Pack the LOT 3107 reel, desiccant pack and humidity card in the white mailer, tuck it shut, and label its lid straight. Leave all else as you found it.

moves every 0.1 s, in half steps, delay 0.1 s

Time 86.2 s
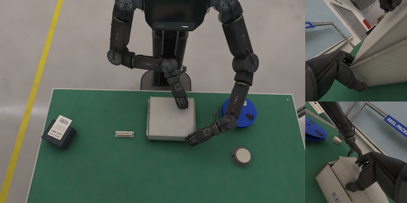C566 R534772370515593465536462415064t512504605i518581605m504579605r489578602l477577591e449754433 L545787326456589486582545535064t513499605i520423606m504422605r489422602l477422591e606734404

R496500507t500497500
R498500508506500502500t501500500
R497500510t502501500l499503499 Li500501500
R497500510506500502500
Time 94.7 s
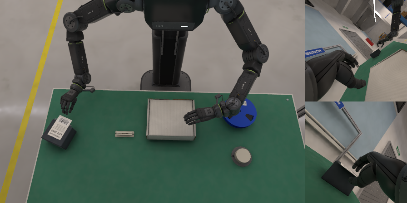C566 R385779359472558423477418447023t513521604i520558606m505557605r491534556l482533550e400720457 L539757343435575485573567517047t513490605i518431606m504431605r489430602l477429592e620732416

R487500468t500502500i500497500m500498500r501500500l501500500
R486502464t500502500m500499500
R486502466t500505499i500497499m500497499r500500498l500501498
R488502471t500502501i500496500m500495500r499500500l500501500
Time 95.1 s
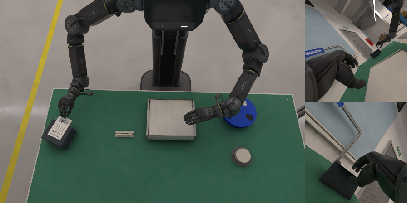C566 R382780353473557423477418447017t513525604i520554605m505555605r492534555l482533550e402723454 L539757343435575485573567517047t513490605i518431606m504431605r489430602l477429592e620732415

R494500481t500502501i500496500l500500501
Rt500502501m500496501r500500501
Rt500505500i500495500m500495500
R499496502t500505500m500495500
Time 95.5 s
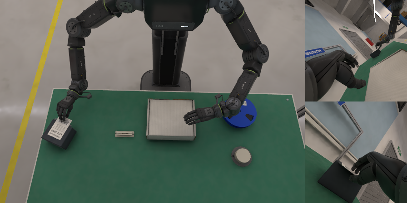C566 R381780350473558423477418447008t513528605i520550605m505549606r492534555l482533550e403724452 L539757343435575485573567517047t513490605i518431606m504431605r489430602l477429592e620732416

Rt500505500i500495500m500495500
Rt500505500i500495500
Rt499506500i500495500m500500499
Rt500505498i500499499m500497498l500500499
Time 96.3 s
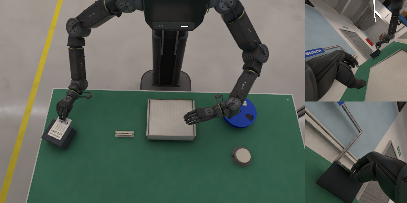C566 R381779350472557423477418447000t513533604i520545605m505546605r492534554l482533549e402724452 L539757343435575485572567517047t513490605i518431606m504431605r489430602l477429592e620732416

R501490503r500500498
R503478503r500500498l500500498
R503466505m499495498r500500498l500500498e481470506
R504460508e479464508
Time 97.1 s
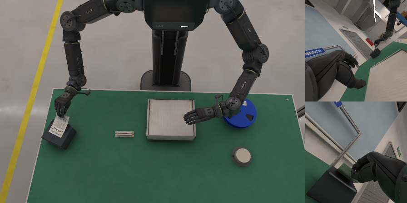C566 R381769351472558423477418447000t513534604i520544605m505544605r492534550l482533545e398716454 L539757343435575485572567517047t513490605i518431606m504431605r489430602l477429592e620732416

R505438510
R506448508t501504499r499501499l500501499
R504466506
hold
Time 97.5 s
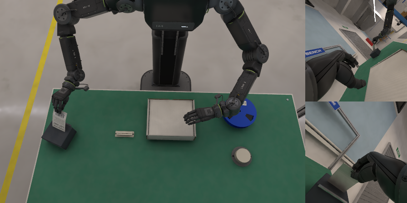C566 R382760353472558423477418447000t513534604i520544605m505544605r492535549l482534544e394706455 L539757343435575485572567517047t513490605i518431606m504431605r489430602l477429592e620732416

hold
hold
R523492501497496501500
R548486501495492503500
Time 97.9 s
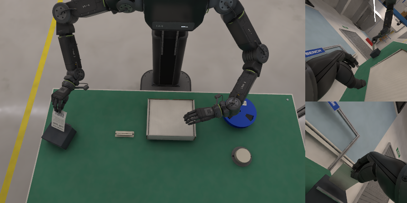C566 R382759353472558423477418447000t513534604i520544605m505544605r491535548l482535544e393704456 L539757343435575485573567517047t513490605i518431606m504431605r489430602l477429592e620732416

R583482502492486504500
R609482502492484504500
R626484501492482504500
R634486502493484502500
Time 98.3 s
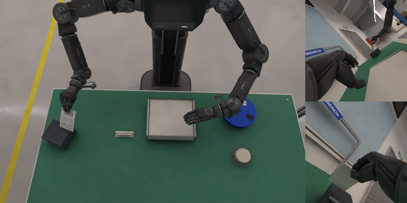C566 R396756353477554419483416449000t513534604i520544605m505544605r491535548l482535544e393704456 L539757343435575485573567517047t513490605i518431606m504431605r489430602l477429592e620732416

R639490501495484503500
R639494501496486501500e520552496
R638496503498486499500
R638496503498488499500
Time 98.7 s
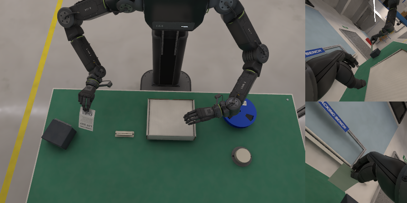C566 R420754353483551416488414450000t513534604i520544605m505544605r491535548l482535544e396711456 L539757343435575485573567517047t513490605i518431606m504431605r489430602l477429592e620732416

R640496503501488498500
R640496503501490498500
R640496503501490498500
R640496503503490499500e557580479
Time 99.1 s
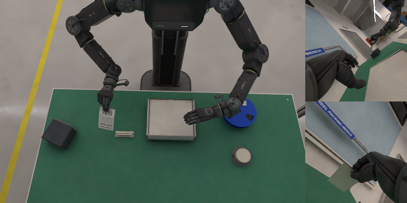C566 R444754353488552415490414449000t513534604i520544605m505544605r491535548l482535544e402723455 L539757343435575485573567517047t513490605i518431606m504431605r489430602l477429592e620732416

R640496503503490499500e563576474
R639496505503490499500e571576470
R639496505503492497500e579574471
R639494505503492497500e586570469
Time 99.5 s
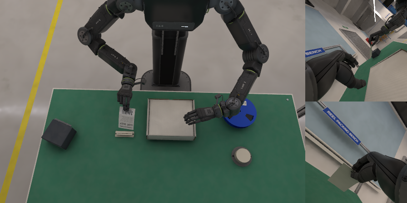C566 R470753353493553416492415447000t513534604i520544605m505544605r491535548l482535544e416740450 L539757343435575485572567517047t513490605i518431606m504431605r489430602l477429592e620732416

R639494505503492497500e593564467
R639494505503492497500e597558468
R639496505504492499500e601552468
R637496507504490499500e603544468
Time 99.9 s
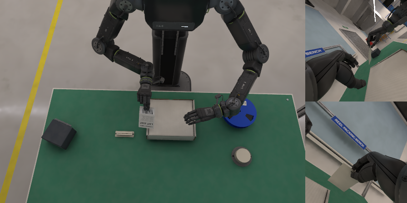C566 R492753354497555416493416446000t513534604i520544605m505544605r491535548l482535544e428749446 L539757343435575485572567517047t513490605i518431606m504431605r489430602l477429592e620732416

R631500505504490499500e600536471
R620506505504490499500e590526475
R589518504502490501500
R554530503501492503500
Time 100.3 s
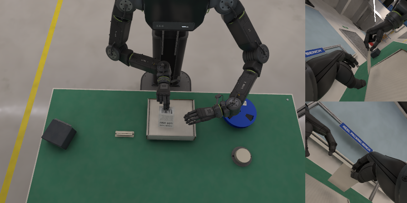C566 R514753355501557418496418443000t513534604i520544605m505544605r491535548l482535544e446756441 L539757343435574485572567517047t513490605i518431606m504431605r489430602l477429592e620732416

R521540500
R506544502
R500542506
R499540515
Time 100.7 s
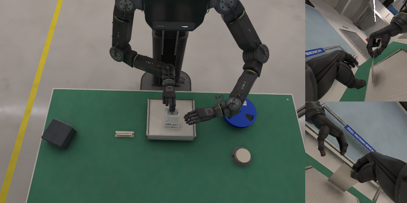C566 R519761355502557418498418443000t513534604i520544605m505544605r491535548l482535544e451757441 L539757343435574485572567517047t513490605i518431606m504431605r489430602l477429592e620732416

R500538521
R498538525
R498538527
R497536528
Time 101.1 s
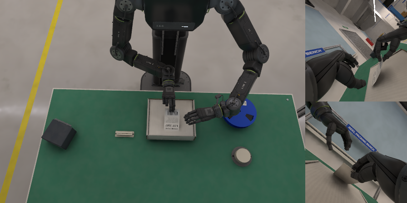C566 R519767358503557418498418443000t513534604i520544605m505544605r491535548l482535544e451757443 L539757343435574485572567517047t513490605i518431606m504431605r489430602l477429592e620732416

R498530531
R500522532
R501514523
hold
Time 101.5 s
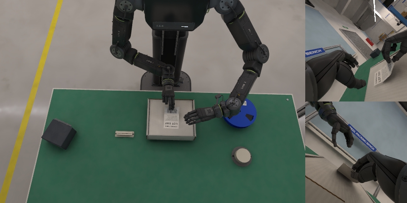C566 R519772363502557418498418443000t513534604i520544605m505544605r491535548l482535544e451758447 L539757343435574485572567517047t513490605i518431606m504431605r489430602l477429592e620732416

Rt502505499i499496499m500497499
hold
hold
hold
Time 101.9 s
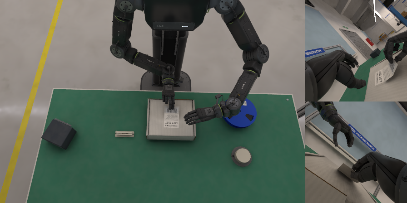C566 R519773363502557418498418443000t513534604i520544605m506544605r491535548l482535544e451758447 L539757343435574485572567517047t513490605i518431606m504431605r489430602l477429592e620732416

hold
R497498501t502506498i499495498m499496498
hold
R497500503
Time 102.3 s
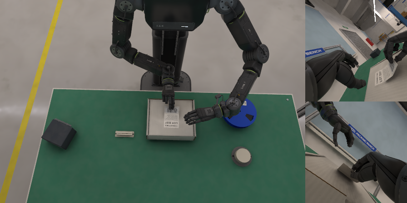C566 R519773363502557418498418443000t514534604i520544605m505544605r491535548l482535544e451758447 L539757343435574485572567517047t513490605i518431606m504431605r489430602l477429592e620732416

R497500503
hold
hold
R497498501500498500500 L479506501
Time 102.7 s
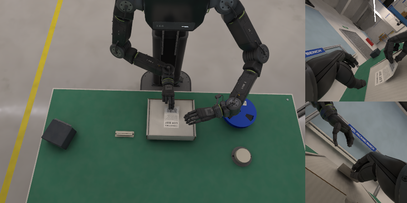C566 R519773363502557418498418443000t514534604i520544605m505544605r491535548l482535544e450758447 L539757343435574485572567517047t513490605i518431606m504431605r489430602l477429592e620732416

R496498501499496502500 L458514501
L427526499
L404534496
Rt500507498m500497499 L398538498
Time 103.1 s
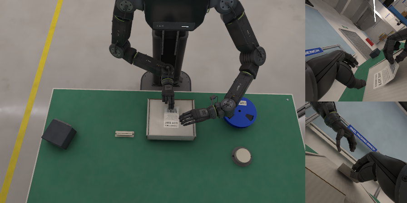C566 R519773363503557418500418443000t514534604i520544605m505543605r491535548l482535544e449758447 L531760342435574485572567517047t513490605i518431606m504431605r489430602l477429592e616734414

L406538499
L430536500498500499500
L455536502
L478532503
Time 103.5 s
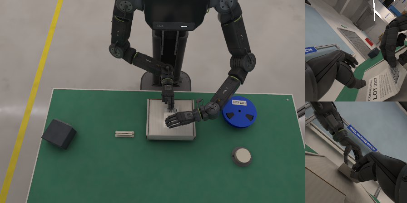C566 R519773363503557418500418443000t514534605i520544605m505543605r491535548l482535544e449757447 L516768342435574485572567517047t513490605i518431606m504431605r489430602l477429592e604739409

L491528503
L495522503
L497518501
L499512502
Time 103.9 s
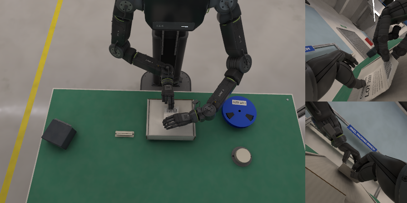C566 R519773363503557418500418443000t514534605i520544605m505543605r491535548l482535544e449757447 L515772342435574485572567517047t513490605i518431606m504431605r489430602l477429592e601741410

L499504502
L501494503
L506486502
L523484501t500503500
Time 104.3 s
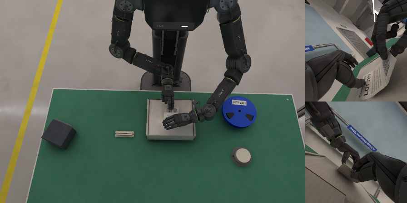C566 R519773363503557418500418443000t513534605i520544605m505543606r491535548l482535544e449757447 L515772342435574485573567517046t513490605i518431606m504431605r489430602l477429592e602741410

L537490502t500501500
L535504501
L520514502
L508514502
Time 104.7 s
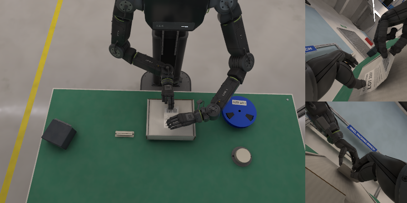C566 R519773363503557418500418443000t513534605i520543605m505543606r491535548l482535544e449757447 L520772342435574484572567517047t513491605i518431606m504431605r489430602l477429592e604740411

L501506503
L497494501
L489486501
L468484502t500502500
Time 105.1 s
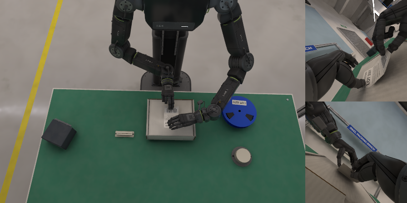C566 R519773363503557418500418443000t513534605i520543605m505543606r491535548l482535544e449757447 L520773342435574484572567517046t513490605i518431606m504431605r489430602l477429592e604740411

L446490504
L437496505
L440500504
L461506504
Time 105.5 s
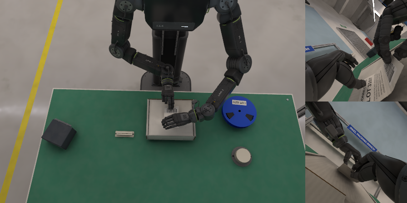C566 R519773363503557418500418443000t513534605i520543605m505543606r491535548l482535544e449757447 L511771342435574485572567517047t513491605i518431606m504431605r489430602l477429592e600741408

Rt500505498i499497499m500498499 L480514504
Rt500502500i500499500m500499500 L492512504
Rt500499500i500501500m500501500
Rt500499500i500501500m500501500 L499504502t500501500
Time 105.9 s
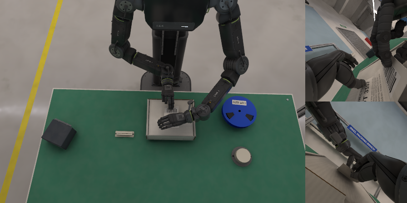C566 R519773363503557418500418443000t513533605i520544605m505544606r491535548l482535544e449757447 L508773342435574485572567517045t513489605i518431606m504431605r489430602l477429592e598741408

R499500502t500498500i500502500m500502500
Rt500497500i500503500m500503500 Lt500502500
Rt500494500i500506500m500507500r500500501l500500501 Lt500503500
Rt500489499i500509500m500510499r500500503l500499503
